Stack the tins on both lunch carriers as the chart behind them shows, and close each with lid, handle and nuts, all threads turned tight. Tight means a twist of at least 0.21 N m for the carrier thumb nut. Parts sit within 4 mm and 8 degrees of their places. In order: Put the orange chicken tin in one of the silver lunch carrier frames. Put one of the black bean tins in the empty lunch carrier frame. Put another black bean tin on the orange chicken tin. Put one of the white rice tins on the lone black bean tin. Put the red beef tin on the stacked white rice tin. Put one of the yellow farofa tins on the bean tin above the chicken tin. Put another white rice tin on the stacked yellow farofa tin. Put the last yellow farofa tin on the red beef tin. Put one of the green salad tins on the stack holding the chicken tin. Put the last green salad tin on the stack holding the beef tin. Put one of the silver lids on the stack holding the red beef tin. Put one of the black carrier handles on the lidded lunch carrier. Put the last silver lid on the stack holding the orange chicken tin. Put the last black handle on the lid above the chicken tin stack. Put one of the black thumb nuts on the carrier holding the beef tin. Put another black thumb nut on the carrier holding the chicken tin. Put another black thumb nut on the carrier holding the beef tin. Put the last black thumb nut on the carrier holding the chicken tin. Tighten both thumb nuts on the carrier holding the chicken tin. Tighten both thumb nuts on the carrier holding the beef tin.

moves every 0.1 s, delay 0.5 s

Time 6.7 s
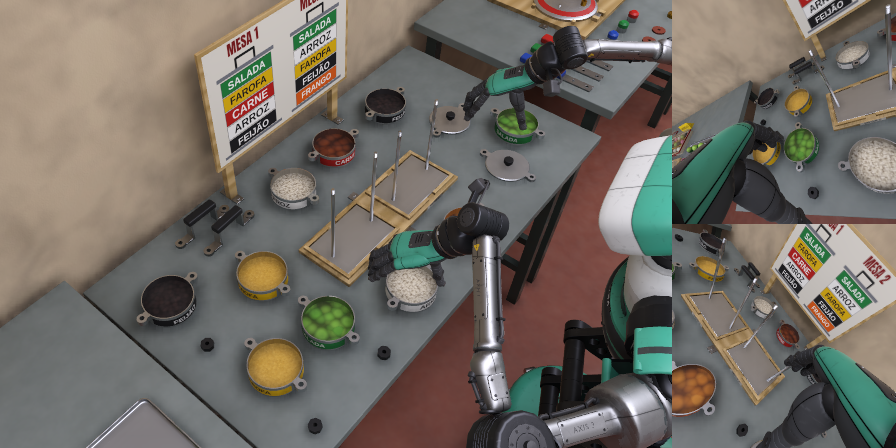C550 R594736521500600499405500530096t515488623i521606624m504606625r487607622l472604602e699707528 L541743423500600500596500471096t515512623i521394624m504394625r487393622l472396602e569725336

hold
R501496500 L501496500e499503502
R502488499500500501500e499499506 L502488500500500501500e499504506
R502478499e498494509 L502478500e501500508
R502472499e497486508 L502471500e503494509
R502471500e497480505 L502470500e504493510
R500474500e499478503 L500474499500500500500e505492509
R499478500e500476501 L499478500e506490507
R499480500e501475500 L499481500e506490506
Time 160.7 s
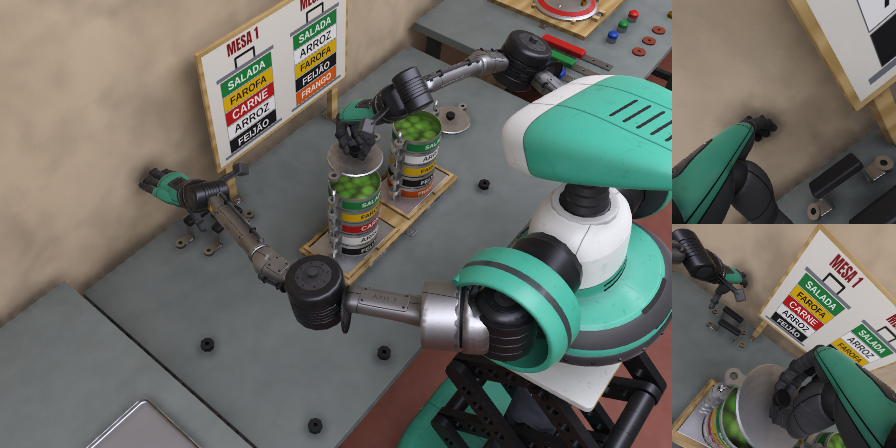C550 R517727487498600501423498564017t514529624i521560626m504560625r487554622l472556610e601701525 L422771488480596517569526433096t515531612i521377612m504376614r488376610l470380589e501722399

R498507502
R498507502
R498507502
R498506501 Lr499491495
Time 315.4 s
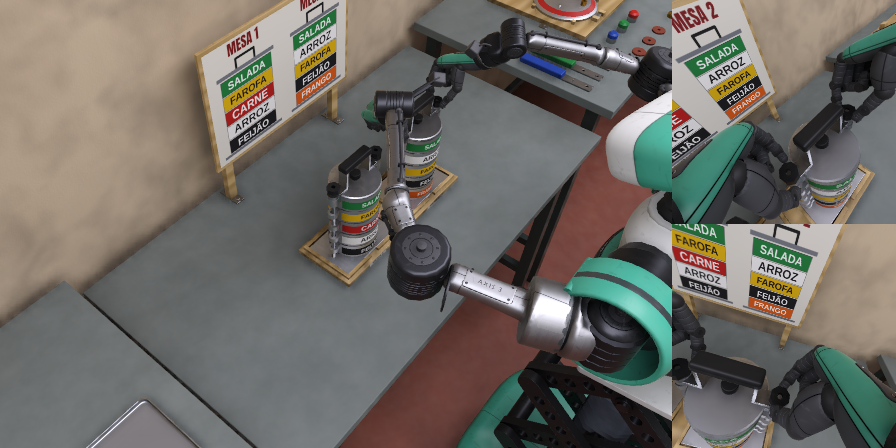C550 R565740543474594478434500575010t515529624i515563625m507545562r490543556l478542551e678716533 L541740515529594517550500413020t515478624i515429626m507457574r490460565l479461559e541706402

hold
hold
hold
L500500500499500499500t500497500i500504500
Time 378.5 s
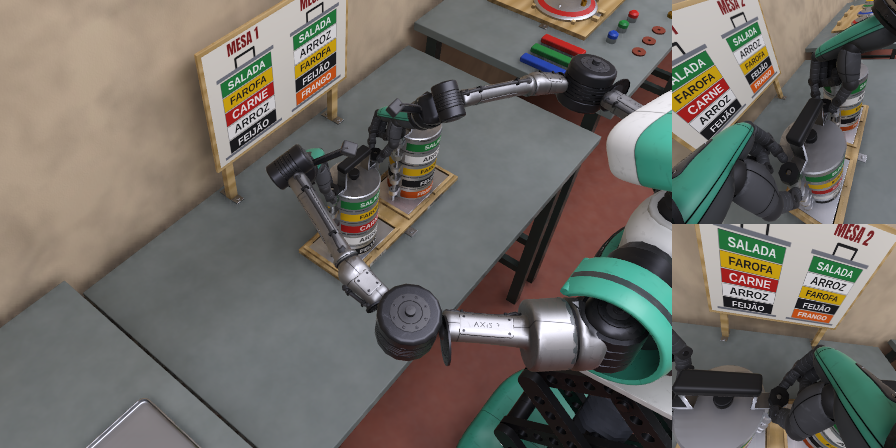C550 R530740500469594484454500589010t516529624i515563625m507545563r490543556l478541551e635710518 L505740472534594506515501401021t516479624i515429625m507457570r490458561l479461555e535711378

L502500497500461500500
L502500498500459500500
L502499499500459500500e502487490
L502499499500461500500
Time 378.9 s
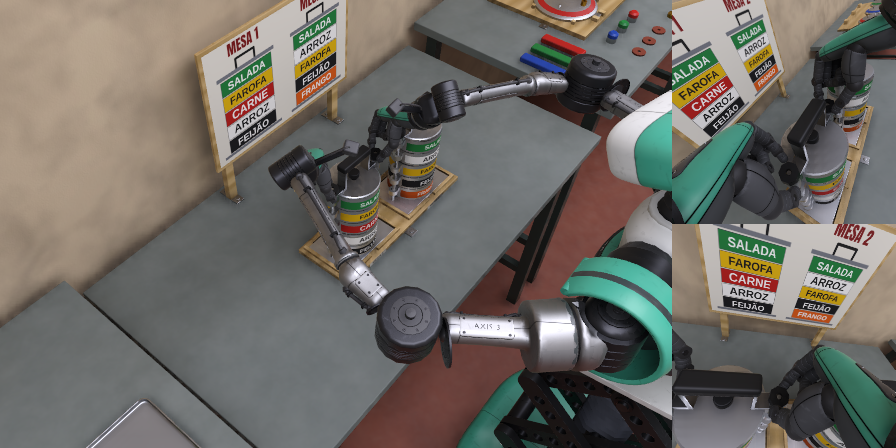C550 R529740500469594484454500589010t516529624i515563625m507545563r490543556l478541551e635710518 L505741473533594508523500403020t515478624i515429625m506457573r490460565l478461557e535711375

L501499499500466500500
L501500500500479500500
L500500500
hold
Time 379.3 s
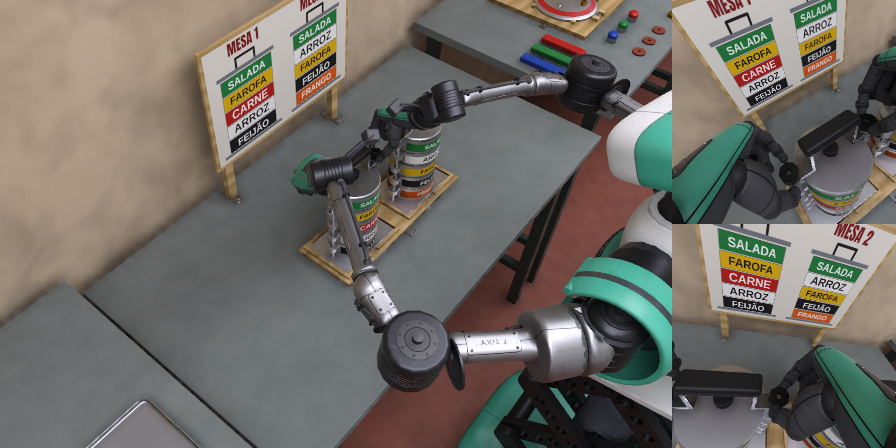C550 R530740500469594484454500589010t516529624i515563625m507545563r490543556l478541551e635710518 L505740472524594523569500428020t515478624i515429625m506457574r490460566l479461559e536708363

hold
hold
Lt500496500i500504500
hold
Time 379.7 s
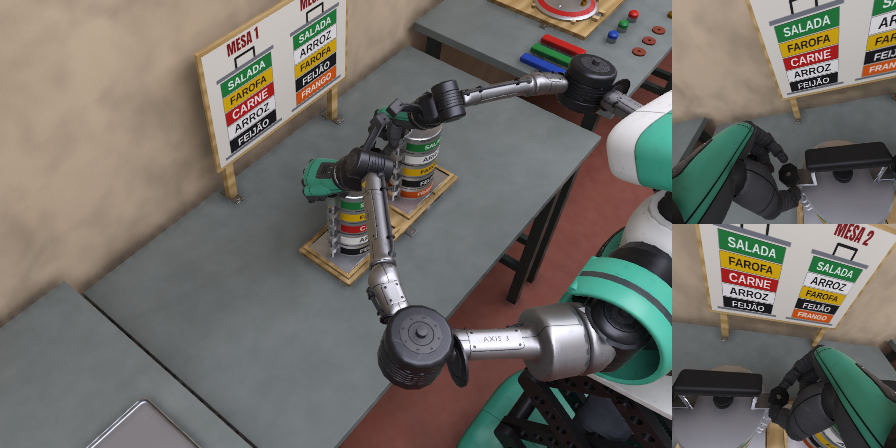C550 R530740500469594484454500589010t516529624i515563625m507545563r490543556l478541551e635710518 L505740472511594532594501465020t515478624i515429625m506457574r490460566l479461559e536705364

Lt500496500i500504500
Lt500501500i500504500
Li500504500
Li500504500
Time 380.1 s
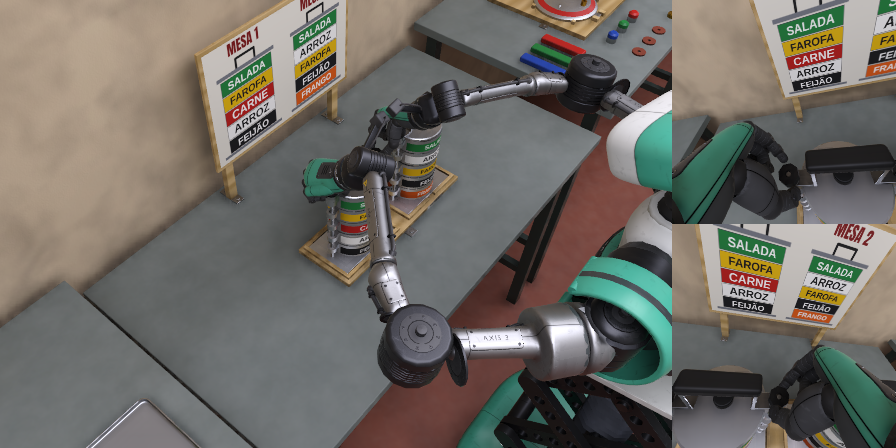C550 R530740500469594484454500589010t516529624i515563625m507545563r490543556l478541551e635710518 L505740472511594532594500466020t515478624i515429625m506457574r490460566l479461559e536705364

Li500505500
Li500505500
L500500499500501500500t501492499i501507498r500500499
L500500500500507500500t502477494i503521492m500500498r500500497l500500498
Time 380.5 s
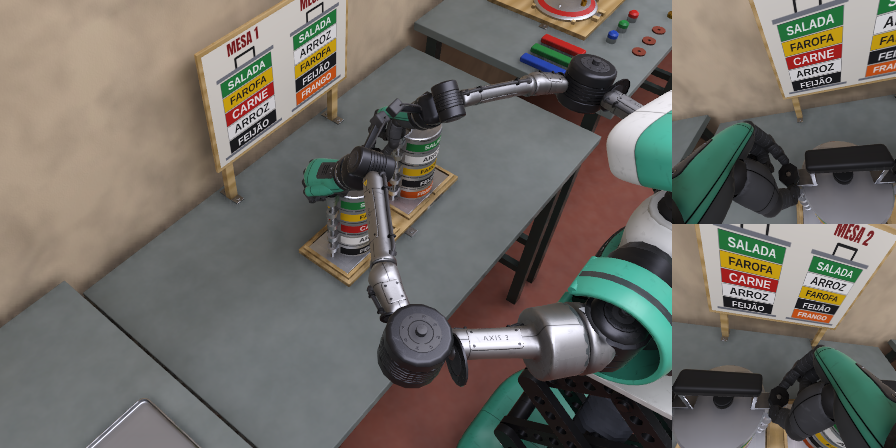C550 R530740500469594484454500589010t516529624i515563625m507545563r490543556l478541551e635710518 L505740472511594532594500466016t515476624i515434625m506457574r490460566l479461559e536705364

L500500500500512499500t504466487i506531484m500500497
L500500500500515500500t504466486i507533483m500500497r500500497l501500497
L499499500501516500500t502473491i505526488m500500497r500500497
L500499500501517500500t500482495i504519493m500500497r500500497l501499498
L500499501500517500500t498481494m500500497r500500497l500500498
